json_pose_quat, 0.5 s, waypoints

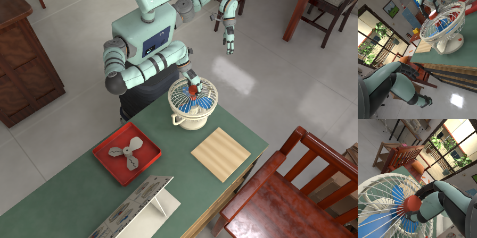R 490 -89 232, 0 0 -100, 100 -2 0, 37, tips 13 13 105, 18 63 106, 3 62 105. L 412 233 221, 0 0 -100, -86 52 0, 58, tips 13 -4 105, 17 -75 106, 3 -75 105. Base. Camera 1000 -688 1230, -38 37 -85, 69 72 1
{"right": {"position": [0.490, -0.089, 0.232], "rotation": [0.003, 0.713, 0.701, 0.000], "gripper": 0.037, "thumb": [0.013, 0.013, 0.105], "index": [0.018, 0.063, 0.106], "middle": [0.003, 0.062, 0.105]}, "left": {"position": [0.412, 0.233, 0.221], "rotation": [0.001, 0.491, -0.871, -0.001], "gripper": 0.058, "thumb": [0.013, -0.004, 0.105], "index": [0.017, -0.075, 0.106], "middle": [0.003, -0.075, 0.105]}, "base": [0.000, 0.000, 0.000]}

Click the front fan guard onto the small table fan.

{"right": {"position": [0.490, -0.088, 0.207], "gripper": 0.022, "thumb": [0.016, 0.044, 0.095], "index": [0.017, 0.043, 0.100], "middle": [0.003, 0.051, 0.102]}, "left": {"position": [0.412, 0.232, 0.221], "rotation": [0.000, 0.491, -0.871, -0.001], "index": [0.018, -0.075, 0.106], "middle": [0.004, -0.075, 0.105]}}
